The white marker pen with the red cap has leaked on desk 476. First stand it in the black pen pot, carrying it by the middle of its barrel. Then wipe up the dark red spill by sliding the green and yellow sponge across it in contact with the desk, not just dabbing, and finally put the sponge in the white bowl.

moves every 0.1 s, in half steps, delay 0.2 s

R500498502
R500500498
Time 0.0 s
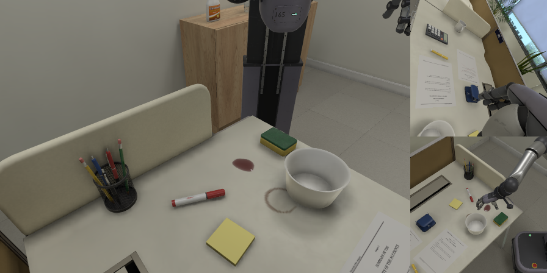C538 R582531365500600500489500401081t513490603i518589604m503590605r489590602e528477439

R491506487496502498500
R480516465492504497500
R460530439487506493500e493514486
R438544414481508491500e491520481
R412556392475510492500e488526477
R390568381471508492500e484532471
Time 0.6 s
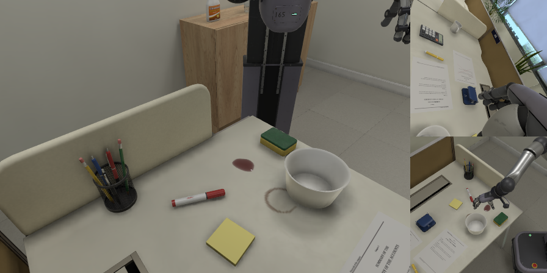C538 R577535357503600494486495401081t513490603i518589604m503590605r489590602e527479437

R365578377470504494500e480538467
R346586382470498496500e476544466
R331592397472492498500e474548466
R320598420476486502500e472552466
R316600447482480505500e472552470
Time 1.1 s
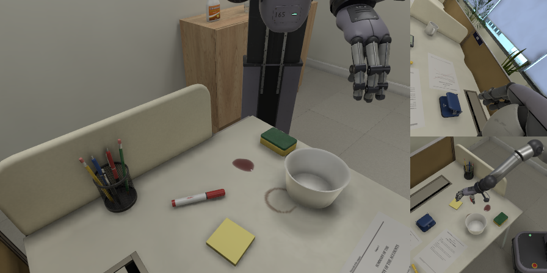C538 R551550333507597475484477404081t513490603i518589604m503590605r489590602e523487430

R318602476492474507500e472554472
R326600506505468508500e474552476
R338594531515466509500e474552478
R353586552523468508500e475548480
R368578569529470508500e477544484
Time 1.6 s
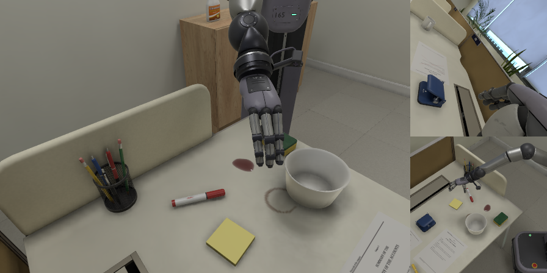C538 R515571327508596473502472404081t513490603i518589604m503590605r489590602e517497425

R385566578532474506500e481538489
R403550579532478504500e483532491
R423538571530484504500e485526493
R444526558524490502500e490518497
R465514541516494503500e494512496
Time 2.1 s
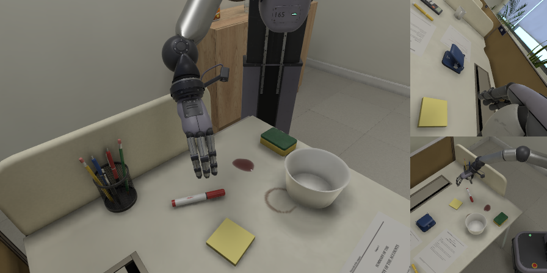C538 R492584342508600494520493402081t513490603i518589604m503590605r489590602e513505422

hold
R495500510
hold
hold
R502498502500500500500
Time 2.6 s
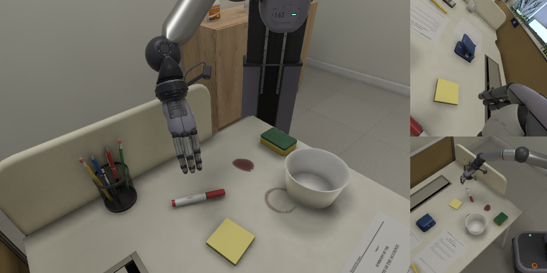C538 R487586347507600501523500403081t513490603i518589604m503590605r489590602e512506422

hold
R502510502t500508501i500492501m500492500r500492500
R500532502t500512501i500488501m500488500r500488500
R496560502t500512501i500487501m500488500r500488500
R494588502t500512500i500489500m500488500r500488500
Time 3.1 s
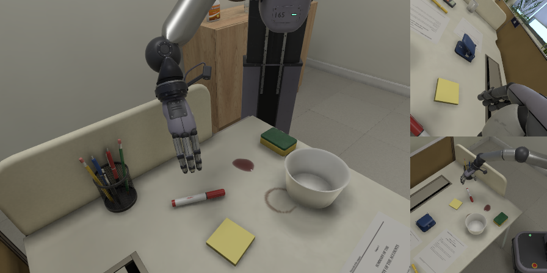C538 R487588347507600501523500403073t513496605i518581606m503583605r490583602e511507422

R494602502500498500500t500512500i500489500m500488500r500488500
R494608504t500504500i500499500m500499500r500495500
R494598504t501519498i500491499m500495499r500495500
R494580504t500504500i500496500m500496500r500497500
R498556502t501515498i500490499m500493499
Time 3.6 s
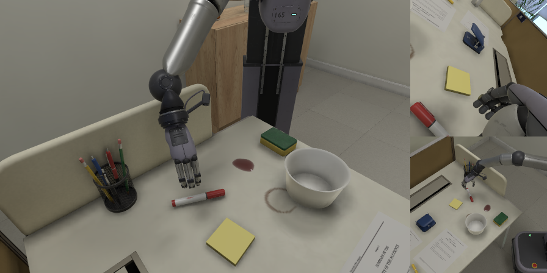C538 R486607347507600502524500403046t513511605i518569606m503571605r490569602e506521420

Rt500495500i500501500m500497500
Ri500502500
hold
hold
hold
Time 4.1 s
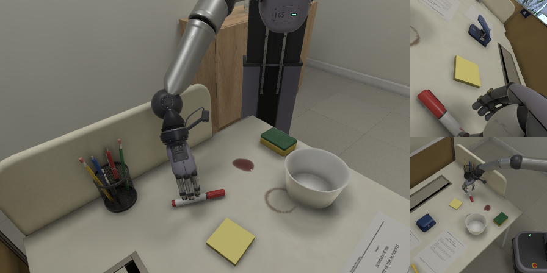C538 R485615347507600502524500403038t513515604i518565605m503566605r490567602e505528421

hold
hold
R502496502e508500499
R504496504
R504496504
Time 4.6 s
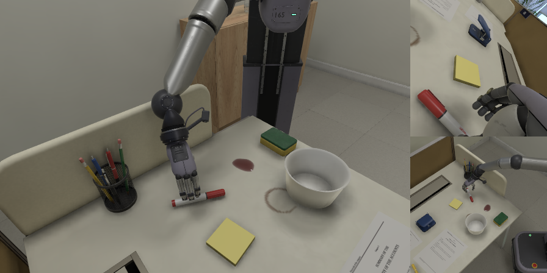C538 R485614347507600502524500403040t513513604i518566605m503566605r490567602e505528421

hold
hold
hold
R502516500500502500500t500503500i500498500r500497500
R502534500500504500500t500512499i500493499m500497500r500494500
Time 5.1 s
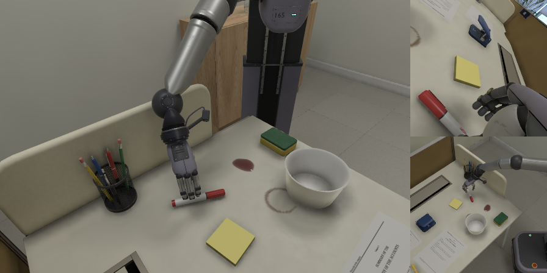C538 R485614348507600502524500403040t513513604i518566605m503566605r490567602e506528420

R502544502t500505500i500495500m500496500r500495500
R502542502t500500501i500499500m500498500
R504536502t501512497i500493499m500496499
R504532502t500499500i500499500m500498500
R502522502t500509498i500495499m500497500
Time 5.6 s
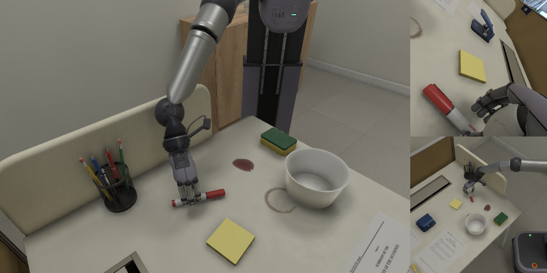C538 R485622347507600502522500402028t513520604i518560605m503562605r490561602e505535421

Rt499493502i500503501m500500501
hold
hold
Rt500497500
hold
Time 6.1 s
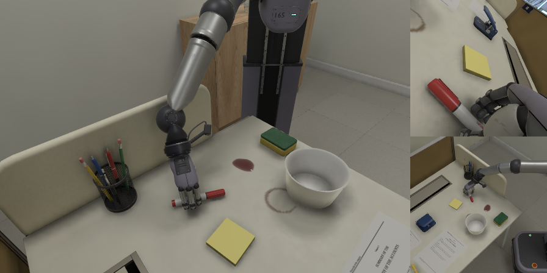C538 R486625347507600502522500402029t512519605i518560605m503560605r490561602e504538422

R502500502t500505499i500498500m500499500r500497500
Rt501511498i500495499m500498499
Rt500505500i500494500m500495500r500495500
Rt500503500i500495500r500495500
R502498500t500501501i500496500m500496500r500495500
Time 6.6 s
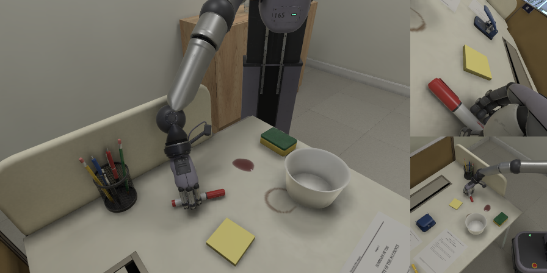C538 R486625347507600502522500402019t513526604i518556605m503558605r490558602e504538422

Ri500495500m500495500r500495500
Rt500503500i500495500m500495500r500495500
Rt500499500i500501500m500495500r500494500
Ri500501500m500495500r500494500
Rt500505499i500496499m500500499r500499499
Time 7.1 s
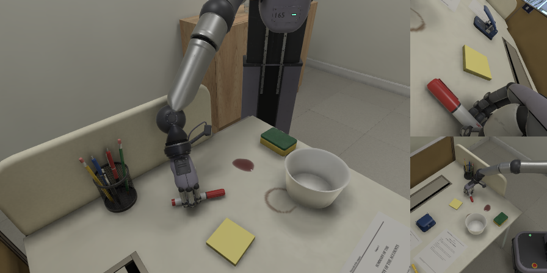C538 R486625347507600502522500402014t513525605i518551606m503552605r490551603e504539422

Rt500514496i500492498m500500499r500498499
Rt501520494i499489497m500498499r500498499
Rt501519493i499489496m500496498r500498499
Rt501518494e510504499
Rr501497499
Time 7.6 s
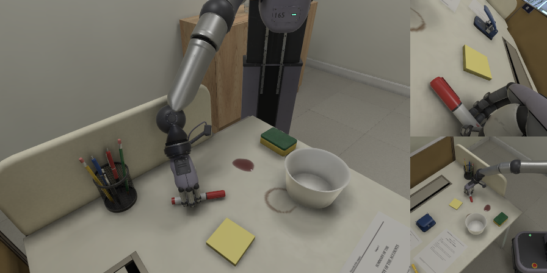C538 R486625347507600502522500402012t513527604i517551606m503551605r489549602e504539422

R502486502r501498499
R502460502500500502500m500497499
R496436500499502508500e525432486
R490422501500502522500
R484424501498502534500
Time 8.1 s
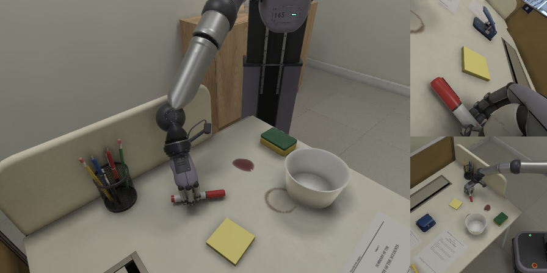C538 R485621347506600502522500402012t513526604i517551606m503551605r490549602e506534420

R478432500499502544500
R474440500499502548500
R472446500499502550500
R474450500497502550500
R474452502497502550500
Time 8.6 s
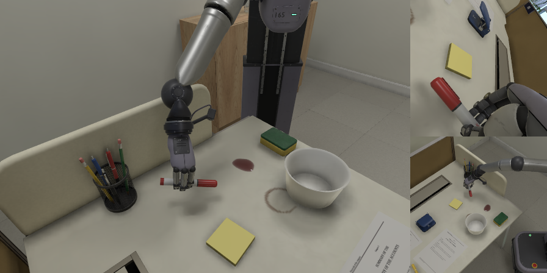C538 R480608347479598501520505402012t513526604i517551606m503551605r490549602e516520419

R474454502497502550500
R474454502497502550500e558488502
R474454500498504552500t500517494r500499500e556498500
R474456500498504552500e556508500
R474458500498504552500
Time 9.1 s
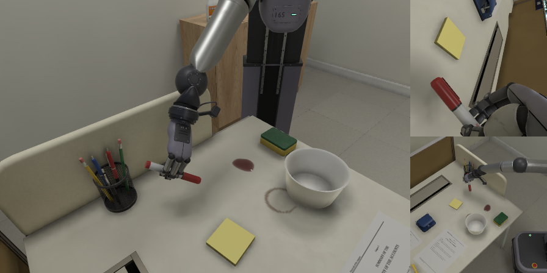C538 R473599347447585500516510402012t513526604i517551606m503551605r490549602e526516419

R472456498497502550500e534506504
R472456500497502550500e516498501
R472456500497502550500
R470458502499504550500e506504500
R470458502499504550500e504506500
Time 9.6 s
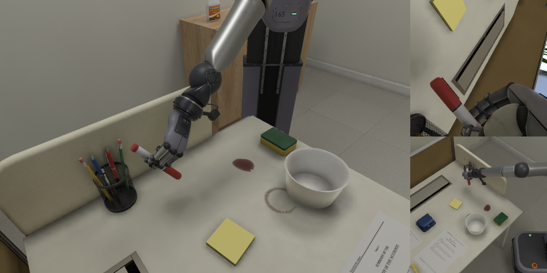C538 R466590346421562500510512401012t513527604i517551606m503551605r490550602e533516419

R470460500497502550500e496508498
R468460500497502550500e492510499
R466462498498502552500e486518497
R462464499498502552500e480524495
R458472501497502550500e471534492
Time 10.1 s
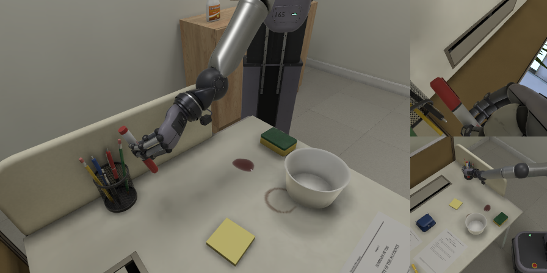C538 R459581346405531501503514401012t513527604i517551606m503551605r490550602e532518419

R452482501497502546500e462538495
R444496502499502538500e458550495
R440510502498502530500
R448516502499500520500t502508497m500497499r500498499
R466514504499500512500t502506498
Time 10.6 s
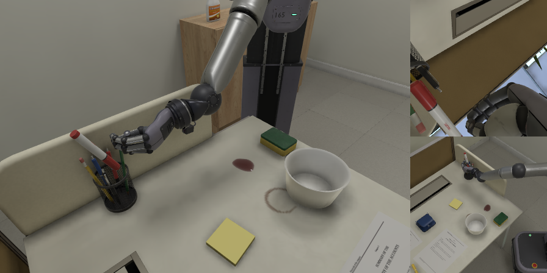C538 R449577346400502503498513401000t512537601i517544603m503548604r490548602e525526418

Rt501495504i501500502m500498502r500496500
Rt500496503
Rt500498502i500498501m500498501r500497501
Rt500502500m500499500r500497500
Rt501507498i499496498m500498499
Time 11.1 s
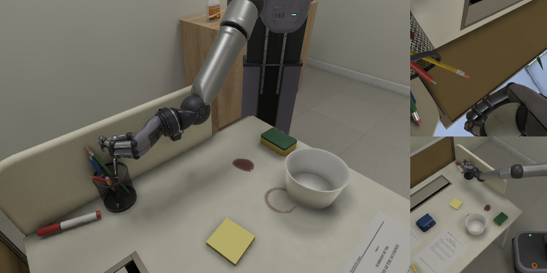C538 R444579346400496503497512401000t512534604i518545605m503545605r490544602e522531418

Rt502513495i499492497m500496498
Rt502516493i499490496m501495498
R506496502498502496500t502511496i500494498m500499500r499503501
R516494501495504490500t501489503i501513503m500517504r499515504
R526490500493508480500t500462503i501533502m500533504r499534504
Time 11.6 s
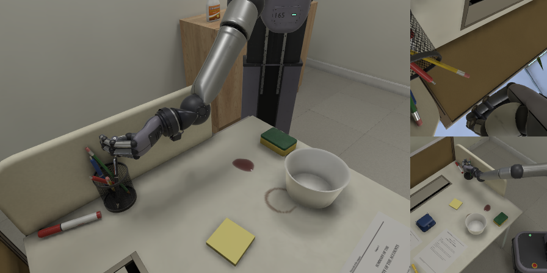C538 R444579346400497503497512401000t512538603i517544605m504543605r490543602e522531418

R538488501490512471500t500453500i501539500m500542500r499542499
R546486501487514463500t500462497i500533496r501532496
R550486503485516459500m500517497
R552486502483516457500r501506498
R550486501485516459500
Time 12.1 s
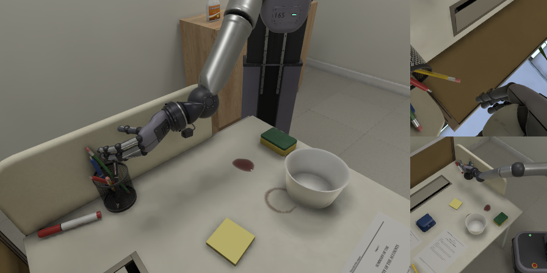C538 R451578346402516510491506401081t512492604i518587605m503587606r489588603e524523418

R546488501485514463500r500501500
R536490502490510471500
R526492502493508480500
R514494501495504488500
hold
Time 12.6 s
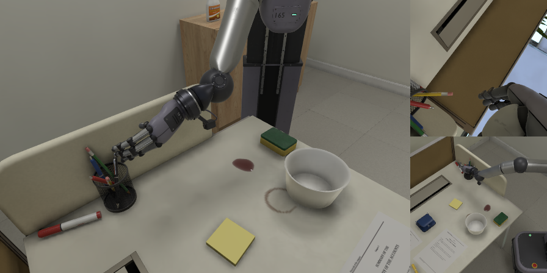C538 R459577346410540516483500401081t512489603i518589604m503589606r489590602e524514419

R502496502
hold
hold
hold
hold
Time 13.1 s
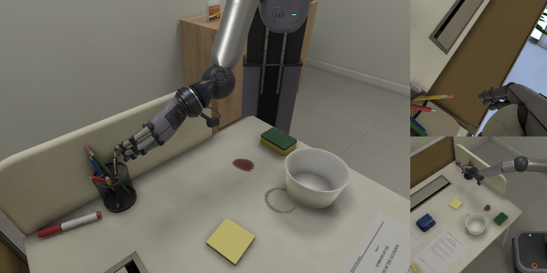C538 R460577346411543516482500402081t512489603i518589604m503589606r489590602e524513419

R502500502
R502508502e504514500
R502522502e504528500
R502540502e502544500
R502554502e500556500
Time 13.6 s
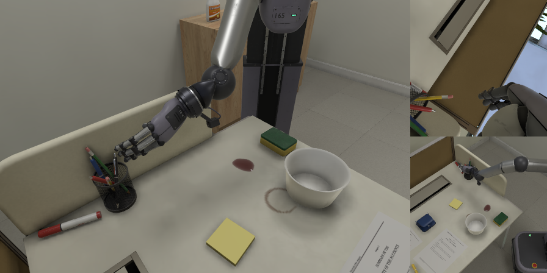C538 R460579346411543516482500402081t512489603i518589604m503589606r489590602e524515419

R502568502e498568498
R500572502e498572498
R500570502e500570498
R500560502e500562500
R502558502e500560500
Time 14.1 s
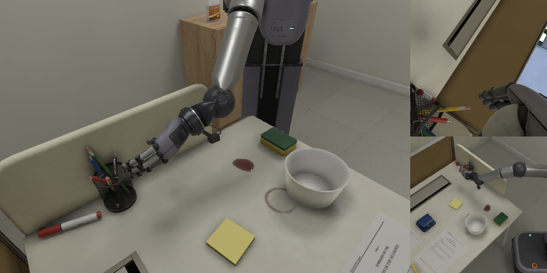C538 R460592346411542516482500402081t512489603i518589604m503589606r489590602e524527419

R502554502e500558500
R502556502e500560500
R502558502e500562500
R502560502e500562500
R502560502e500562500
